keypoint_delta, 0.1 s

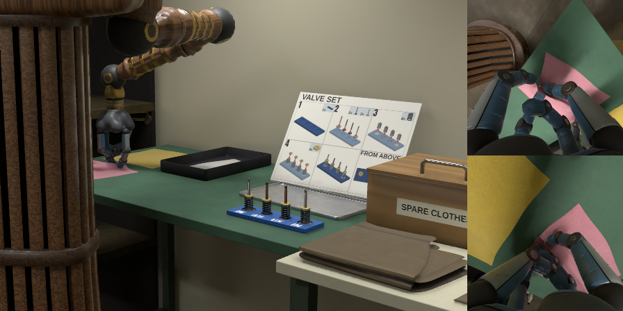R -388 516 2443, 0 100 1, -73 1 -69, 0, tips 0 35 115, 20 0 179, 0 -7 140, -20 0 179. L -534 468 2310, 1 100 0, -69 0 73, 0, tips 0 9 178, 37 0 179, 0 -11 178, 26 0 114. Base. Camera 1377, 0 20 98, 100 0 0

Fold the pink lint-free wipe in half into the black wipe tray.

R498498498t500499505i500500500m500494490r500500500 L500494501t500497499i500500500m500505498r500500500 B500500500
